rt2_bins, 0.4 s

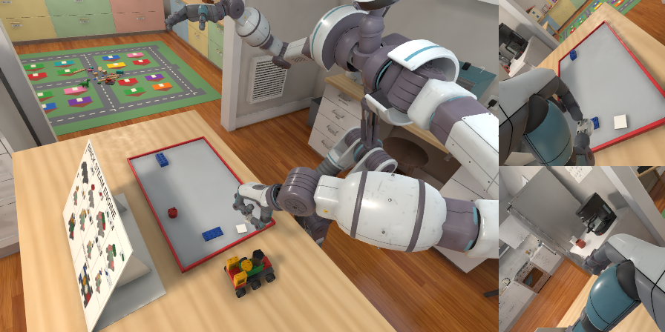R 628 -411 457, 53 81 -25, 82 -57 -8, 119, tips 21 -14 152, 30 130 154, 6 130 155. L 568 310 142, 18 4 -98, -42 91 -4, 11, tips 25 -35 134, 27 -79 136, 9 -54 85. Base. Camera 766 741 783, -29 -68 -67, -95 30 10

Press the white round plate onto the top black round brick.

0 128 128 128 128 128 128 0 128 128 128 128 128 128 128 128 128 127 195 118 126 129 153 255 128 126 126 128 130 127 128 127 124 128 128 128
